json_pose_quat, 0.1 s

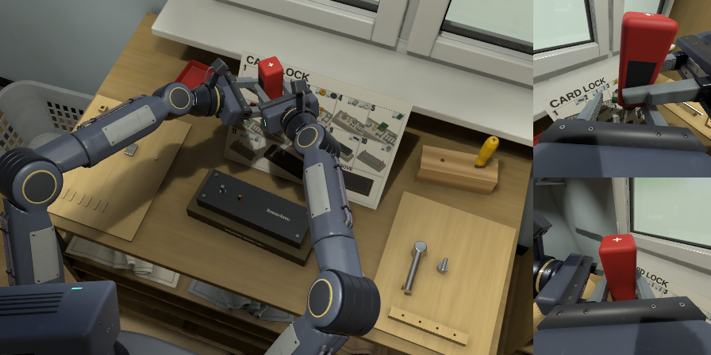R 680 -22 368, 67 67 -31, 71 -70 0, 42. L 684 -11 324, 64 -65 -41, -71 -71 0, 68. Base. Camera -81 -298 1413, 46 17 -87, 36 -93 1
{"right": {"position": [0.680, -0.022, 0.368], "rotation": [0.226, -0.748, -0.311, -0.541], "gripper": 0.042}, "left": {"position": [0.684, -0.011, 0.324], "rotation": [0.207, 0.775, -0.323, 0.503], "gripper": 0.068}, "base": [0.000, 0.000, 0.000]}

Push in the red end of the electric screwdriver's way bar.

{"right": {"position": [0.680, -0.022, 0.369], "rotation": [0.226, -0.748, -0.311, -0.542], "gripper": 0.032}, "left": {"position": [0.668, -0.005, 0.332]}}
